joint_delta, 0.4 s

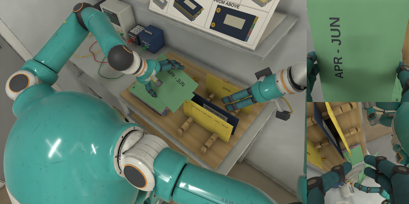R joints -2 89 55 107 -43 102 61, 325 -365 295, -2 63 -77, -87 37 33, 20, tips 0 -19 145, 12 18 147, -12 18 146. L joints 126 28 -69 123 -109 92 -86, 367 -122 231, 49 -27 -83, -72 41 -56, 126, tips 0 71 146, 12 -74 146, -12 -73 146. Torso joints 398. Base. Camera -37 -397 786, 44 40 -81, 49 -86 -16

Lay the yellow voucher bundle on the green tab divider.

R505447510552395502404500t500500500i500500500m500500500 L428597508470618500414485t500489503i500509503m500507502 B500500500
